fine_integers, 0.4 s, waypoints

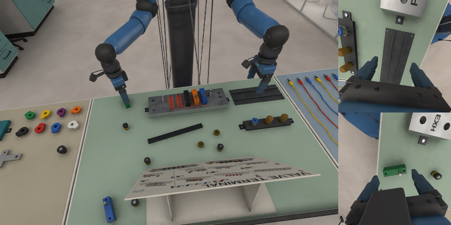R 309 -390 68, 0 0 -100, 96 29 0, 92. L 420 216 87, 0 0 -100, -100 9 0, 88. Base. Camera 913 -233 659, -60 5 -80, 19 98 -7
30933,-38976,6803,-18692,-25241,81,9170,41964,21617,8742,-21217,23133,-12,8832,0,0,0

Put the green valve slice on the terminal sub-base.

30907,-39089,2649,-18704,-25248,82,9170,41968,21631,8737,-21221,23127,-29,8832,1,-9,-2
